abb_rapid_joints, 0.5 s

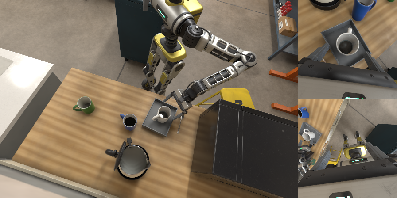R joints 155 5 -102 78 -26 100 -108, 277 34 488, 0 0 -100, 0 -100 0, 110. L joints 94 130 -107 130 -100 46 -2, 280 466 121, 57 -4 -82, -7 -100 0, 110. Torso joints 485. Camera 598 642 912, -27 -33 -90, -88 47 9
T_ROB_R: MoveAbsJ [154.8,5.2,-102.0,77.9,-26.1,100.3,-108.3], vmax, fine, tool0;
T_ROB_R: g_MoveTo 110.0;
T_ROB_L: MoveAbsJ [93.5,129.5,-107.0,130.4,-99.8,45.6,-2.5], vmax, fine, tool0;
T_ROB_L: g_MoveTo 109.5;
Set_torso [485.0];

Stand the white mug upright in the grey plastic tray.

T_ROB_R: MoveAbsJ [154.9,5.1,-101.9,77.5,-26.1,100.5,-108.4], vmax, fine, tool0;
T_ROB_L: MoveAbsJ [92.5,134.4,-89.1,133.3,-86.0,58.2,-6.0], vmax, fine, tool0;
T_ROB_L: g_MoveTo 110.0;
Set_torso [483.1];
